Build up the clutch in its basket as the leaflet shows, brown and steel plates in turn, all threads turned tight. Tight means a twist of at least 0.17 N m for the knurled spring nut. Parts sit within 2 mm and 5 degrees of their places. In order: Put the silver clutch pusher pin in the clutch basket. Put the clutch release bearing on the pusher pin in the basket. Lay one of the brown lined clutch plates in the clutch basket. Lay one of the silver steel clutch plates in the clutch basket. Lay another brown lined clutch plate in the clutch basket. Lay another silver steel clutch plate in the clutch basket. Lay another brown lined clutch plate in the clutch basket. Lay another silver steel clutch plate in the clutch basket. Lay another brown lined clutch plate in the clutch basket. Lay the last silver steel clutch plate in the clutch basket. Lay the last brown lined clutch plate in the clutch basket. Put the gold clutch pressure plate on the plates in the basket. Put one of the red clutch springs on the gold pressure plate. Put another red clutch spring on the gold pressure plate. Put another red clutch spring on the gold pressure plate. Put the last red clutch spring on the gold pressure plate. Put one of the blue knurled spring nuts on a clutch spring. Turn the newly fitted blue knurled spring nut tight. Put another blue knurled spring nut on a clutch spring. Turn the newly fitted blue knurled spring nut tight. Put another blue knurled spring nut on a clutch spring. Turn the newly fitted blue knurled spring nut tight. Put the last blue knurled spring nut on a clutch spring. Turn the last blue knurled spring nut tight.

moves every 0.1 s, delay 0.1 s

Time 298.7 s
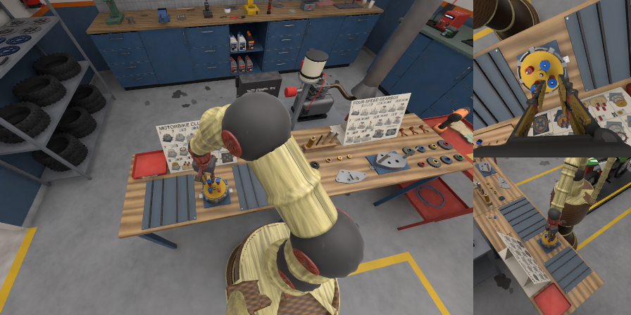C556 R462701348500600499400500503027e507551296

R501498499500440500500
R501498500500440500500
R501498500500441500500
R501499499501441500500
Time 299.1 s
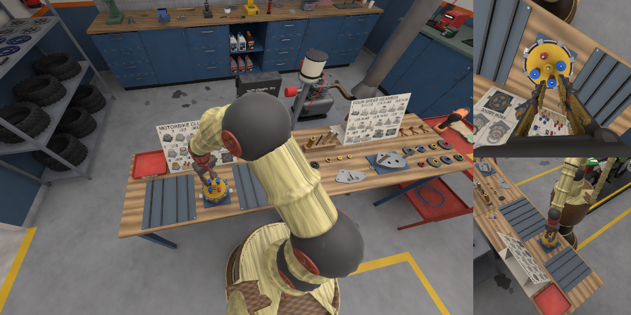C556 R462701348500600500432500427027e507551296

R501499499501441500500
R501498499500441500500
R501498499500441500500
R501498499500441500500
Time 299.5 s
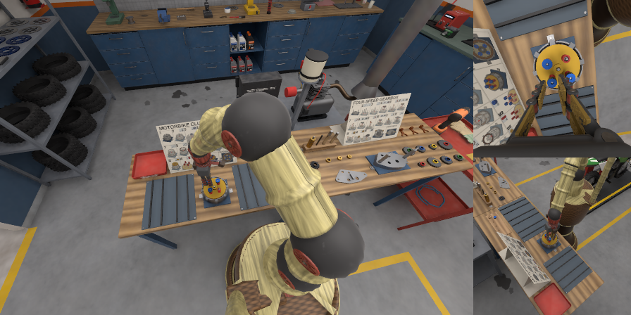C556 R462701348500600500509500400027e507551296

R501499499501441500500
R501498499501441500500
R502498498501441500500
R501498499500441500500
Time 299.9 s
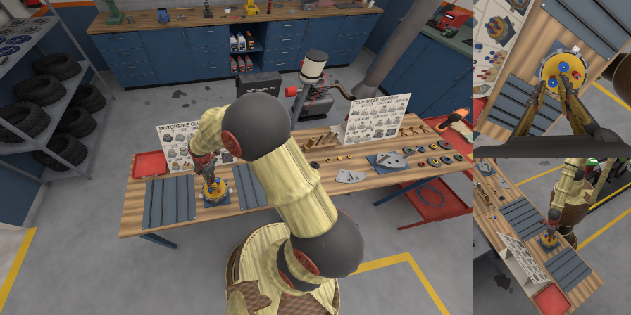C556 R462701348500600500581500441027e506551296

R501500499500448500500
R501504500500461500500
R502504499500477500500
R502502499500490500500
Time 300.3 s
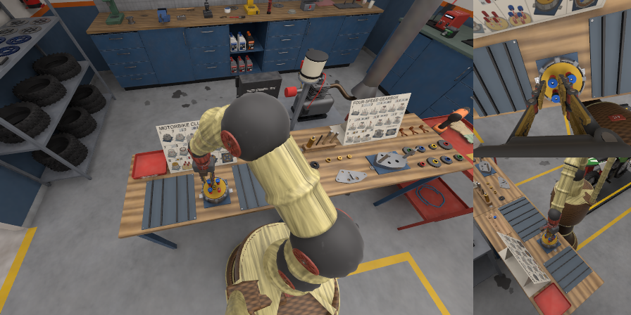C556 R462702348500600500600500509027e506552297

hold
R501498499
hold
R501498499500500500485
hold
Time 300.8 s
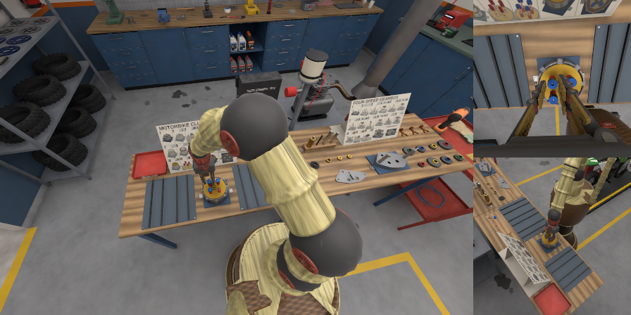C556 R462703348500600499598500518027e506552297

hold
hold
hold
hold
hold
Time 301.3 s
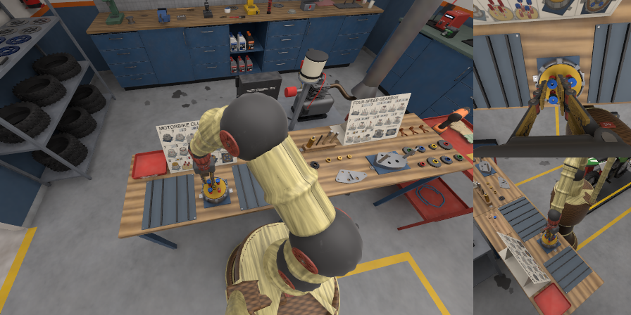C556 R462703348500600499598500518022e506552297

hold
hold
hold
R501498499500513501500
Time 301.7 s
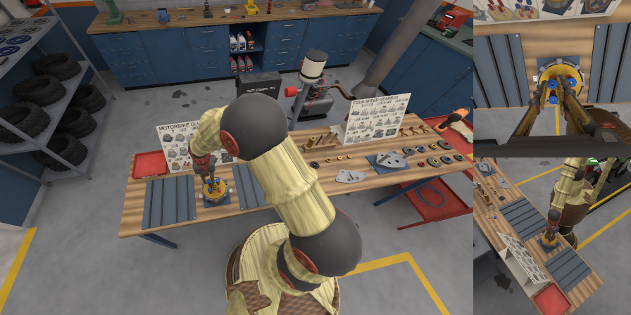C556 R462703348500600499598500518021e506552297

R500498499500535501500
R500498499500552500500
R501498499500557500500
R501498499500558501500
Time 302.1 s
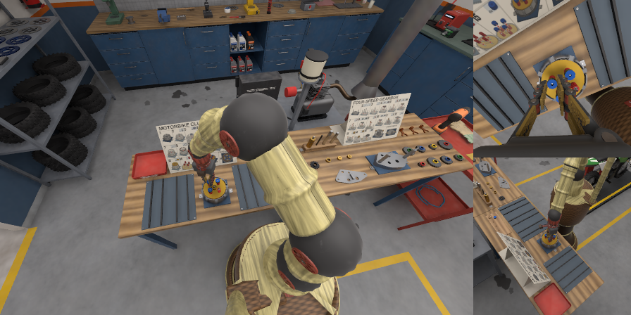C556 R462703348500600500594499467021e505552297

R501498500500559501500
R501498499500559500500
R501498499500558500500
R501498499500558501500
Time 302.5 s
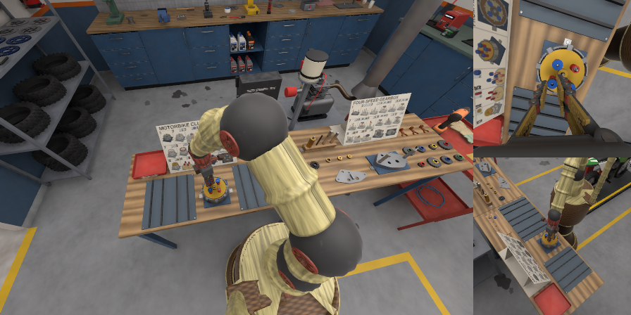C556 R462703348501600500538500408021e506552297

R501498499500559501500
R501498499500559501500
R501498499500558500500
R501498499500558501500
